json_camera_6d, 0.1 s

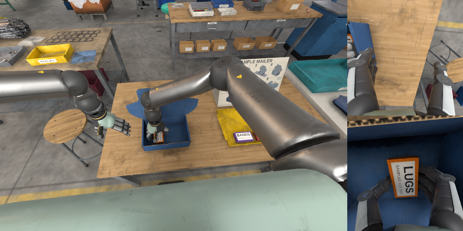R -92 116 750, 0 56 83, -99 10 -7, 53, tips 0 -37 145, 23 34 146, 0 34 146, -23 34 146. L -303 79 634, -2 56 83, -99 7 -7, 126, tips 0 76 145, 23 -73 146, 0 -74 146, -23 -74 146. Base. Head -6 56. Camera 1488, 0 -56 -83
{"right": {"position": [-0.092, 0.116, 0.750], "rotation": [0.118, 0.824, -0.555, -0.993, 0.098, -0.067], "gripper": 0.053, "thumb": [0.000, -0.037, 0.145], "index": [0.023, 0.034, 0.146], "middle": [0.000, 0.034, 0.146], "ring": [-0.023, 0.034, 0.146]}, "left": {"position": [-0.303, 0.079, 0.634], "rotation": [0.100, 0.826, -0.555, -0.995, 0.074, -0.070], "gripper": 0.126, "thumb": [0.000, 0.076, 0.145], "index": [0.023, -0.073, 0.146], "middle": [0.000, -0.074, 0.146], "ring": [-0.023, -0.074, 0.146]}, "base": [0.000, 0.000, 0.000], "head": [-0.105, 0.976]}

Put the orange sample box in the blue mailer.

{"right": {"position": [-0.092, 0.113, 0.746], "rotation": [0.118, 0.824, -0.554, -0.993, 0.100, -0.064], "gripper": 0.039, "thumb": [0.000, -0.033, 0.145], "index": [0.023, 0.032, 0.146], "middle": [0.000, 0.032, 0.146], "ring": [-0.023, 0.032, 0.146]}, "left": {"position": [-0.303, 0.079, 0.634], "rotation": [0.100, 0.826, -0.554, -0.995, 0.073, -0.070], "gripper": 0.126, "thumb": [0.000, 0.076, 0.145], "index": [0.023, -0.074, 0.146], "middle": [0.000, -0.074, 0.147], "ring": [-0.023, -0.074, 0.146]}, "base": [0.000, 0.000, 0.000], "head": [-0.103, 0.976]}
